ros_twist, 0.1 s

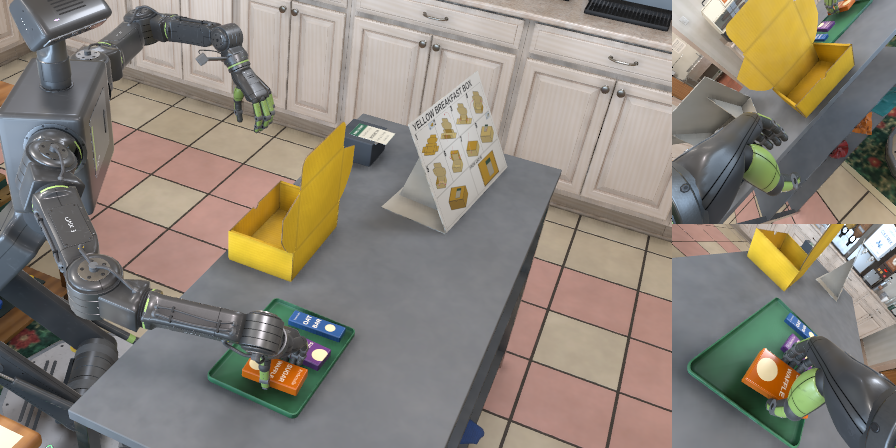R 490 -478 861, 0 1 -100, 39 92 1, 54, tips 15 10 124, 21 79 125, 4 79 125, -13 79 122, -27 75 109. L 422 271 991, -1 -1 -100, -71 70 0, 52, tips 15 -13 124, 21 -80 126, 4 -80 125, -12 -81 121, -27 -83 110. Base. Camera 451 -1504 1946, 10 81 -58, 99 -7 8

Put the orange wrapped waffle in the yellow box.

right_twist: {linear: {x: -0.021, y: 0.048, z: 0.183}, angular: {x: 0.00, y: 0.00, z: 0.00}}
right_gripper: {position: 0.039}
right_thumb: {thumb_x: 0.000, thumb_y: 0.000, thumb_z: 0.000}
right_index: {index_x: 0.000, index_y: 0.000, index_z: 0.000}
right_middle: {middle_x: 0.000, middle_y: 0.000, middle_z: 0.000}
right_ring: {ring_x: 0.000, ring_y: 0.000, ring_z: 0.000}
right_little: {little_x: 0.000, little_y: 0.000, little_z: 0.000}
left_twist: {linear: {x: 0.000, y: 0.000, z: 0.000}, angular: {x: 0.00, y: 0.00, z: 0.00}}
left_gripper: {position: 0.052}
left_thumb: {thumb_x: 0.000, thumb_y: 0.000, thumb_z: 0.000}
left_index: {index_x: 0.000, index_y: 0.000, index_z: 0.000}
left_middle: {middle_x: 0.000, middle_y: 0.000, middle_z: 0.000}
left_ring: {ring_x: 0.000, ring_y: 0.000, ring_z: 0.000}
left_little: {little_x: 0.000, little_y: 0.000, little_z: 0.000}
cmd_vel: {linear: {x: 0.000, y: 0.000}, angular: {z: 0.00}}
